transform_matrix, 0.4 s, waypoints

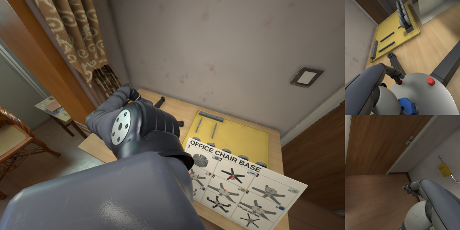R 462 -312 498, 0 0 -100, 100 0 0, 96, tips 15 -12 123, 21 106 124, 4 106 125, -13 107 122, -28 104 102. L 100 673 83, 0 0 -100, -87 50 0, 83, tips 17 4 124, 23 -94 126, 7 -94 126, -10 -40 66, -21 -39 59. Base. Head 72 48. Camera 75 75 735, 21 63 -74, 95 -32 0
right matrix: 0.000 1.000 0.000 0.462 1.000 0.000 0.000 -0.312 0.000 0.000 -1.000 0.498; gripper: 0.096; thumb: 0.015 -0.012 0.123; index: 0.021 0.106 0.124; middle: 0.004 0.106 0.125; ring: -0.013 0.107 0.122; little: -0.028 0.104 0.102
left matrix: -0.497 -0.868 -0.004 0.100 -0.868 0.497 0.000 0.673 0.002 0.003 -1.000 0.083; gripper: 0.083; thumb: 0.017 0.004 0.124; index: 0.023 -0.094 0.126; middle: 0.007 -0.094 0.126; ring: -0.010 -0.040 0.066; little: -0.021 -0.039 0.059
base: 0.000 0.000 0.000
head: 1.250 0.838

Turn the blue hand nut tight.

right matrix: 0.000 1.000 0.000 0.462 1.000 0.000 0.001 -0.312 0.001 0.000 -1.000 0.498
left matrix: -0.498 -0.867 -0.006 0.119 -0.867 0.498 0.000 0.693 0.003 0.006 -1.000 0.082; gripper: 0.070; thumb: 0.013 0.000 0.124; middle: 0.007 -0.095 0.126; ring: -0.010 -0.040 0.065; little: -0.021 -0.038 0.059
